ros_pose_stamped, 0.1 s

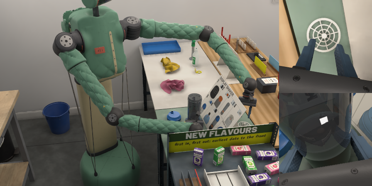R 625 375 831, -74 58 -35, 62 78 0, 79. L 816 647 865, 22 -27 -94, -77 -63 0, 36. Base. Camera 1849 -757 2074, -73 43 -53, 53 85 -4
right_pose: {position: {x: 0.6246, y: 0.3751, z: 0.8307}, orientation: {x: -0.271, y: -0.774, z: -0.186, w: 0.541}}
right_gripper: {position: 0.0791}
left_pose: {position: {x: 0.8156, y: 0.6466, z: 0.8646}, orientation: {x: 0.890, y: -0.422, z: 0.157, w: 0.075}}
left_gripper: {position: 0.0361}
base: {forward: 0.0000, left: 0.0000, turn_left: 0.000}

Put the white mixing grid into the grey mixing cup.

right_pose: {position: {x: 0.6248, y: 0.3750, z: 0.8309}, orientation: {x: -0.271, y: -0.774, z: -0.187, w: 0.541}}
right_gripper: {position: 0.0733}
left_pose: {position: {x: 0.8176, y: 0.6461, z: 0.8594}, orientation: {x: 0.890, y: -0.422, z: 0.158, w: 0.075}}
